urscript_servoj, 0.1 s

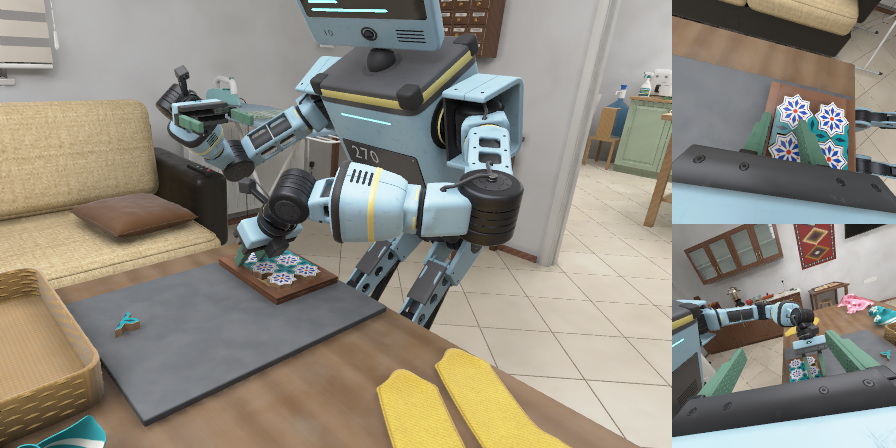R joints 77 29 -22 103 -63 71 -41, 506 -79 283, -8 99 -7, 100 7 -6, 110. L joints 104 41 -80 96 -78 57 -42, 544 86 50, 2 -64 -77, -100 -4 0, 36. Torso joints 330. Base. Camera 975 820 442, -62 -70 -35, -76 65 6
servoj([1.3471, 0.5094, -0.3821, 1.7951, -1.1022, 1.2344, -0.7120]) # right
rq_move(0) # right
servoj([1.8170, 0.7204, -1.4035, 1.6763, -1.3657, 0.9954, -0.7333]) # left
rq_move(172) # left
set_torso([0.330])
set_base([0.000, 0.000, 0.0000])

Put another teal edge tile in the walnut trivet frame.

servoj([1.8311, 0.7235, -1.3963, 1.6808, -1.3596, 1.0078, -0.7214]) # left
rq_move(158) # left
